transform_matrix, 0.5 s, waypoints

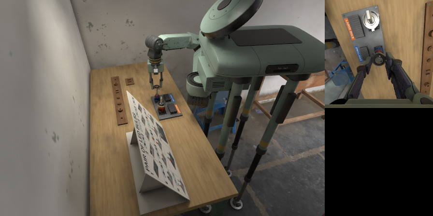R 440 -135 1011, 0 0 -100, 100 0 0, 35. Base. Camera 441 821 1657, -2 -76 -65, -100 5 -3
matrix: 0.004 1.000 0.004 0.440 1.000 -0.004 -0.003 -0.135 -0.003 0.004 -1.000 1.011; gripper: 0.035
base: 0.000 0.000 0.000

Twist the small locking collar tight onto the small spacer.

matrix: 0.004 1.000 0.005 0.441 1.000 -0.004 -0.001 -0.135 -0.001 0.005 -1.000 1.008; gripper: 0.025
